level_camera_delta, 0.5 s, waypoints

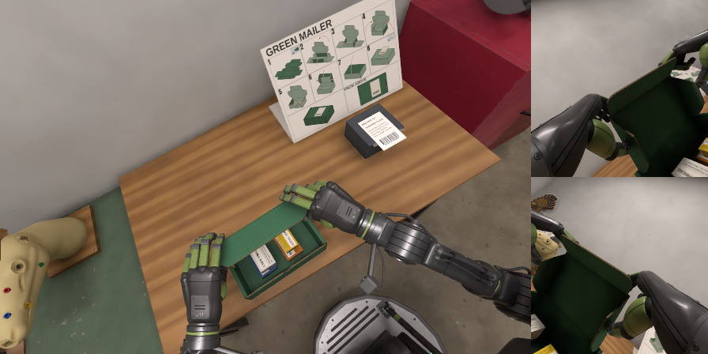R -23 549 210, -71 57 41, -49 -82 28, 58, tips 13 12 125, 23 86 126, 7 83 125, -10 40 65, -21 39 59. L -189 553 114, 0 57 82, 0 82 -57, 51, tips 13 -19 124, 21 -83 126, 4 -85 125, -12 -85 122, -27 -86 109. Base. Camera 729, -15 88 46, 99 17 0

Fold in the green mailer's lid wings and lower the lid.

R500500501500500500465t502517498i499484499m499485499r500500494l501501496 L500501500500500500480t502494499i500514499m500511499r500515500l500514500 B500500500
